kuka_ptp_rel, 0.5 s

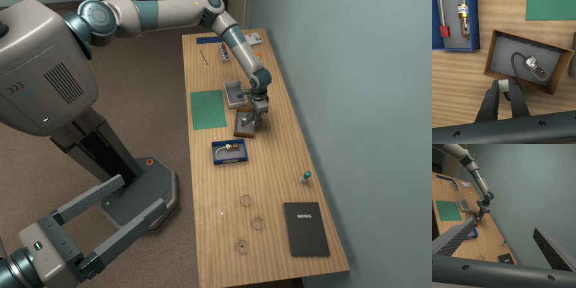R joints 60 25 -18 105 -78 84 -47, 597 -55 1448, 5 95 -32, 90 10 42, 128. L joints 48 72 -73 88 -100 59 -110, 534 564 922, 11 -7 -99, -80 58 -13, 19. Torso joints 906. Camera 798 -63 1864, -32 38 -87, 78 62 -1

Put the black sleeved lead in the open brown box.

L: PTP_REL {A1 1.29, A2 -0.76, A3 -1.74, A4 3.82, A5 -2.56, A6 4.91, A7 -26.45}
L: GRIP(15.0)
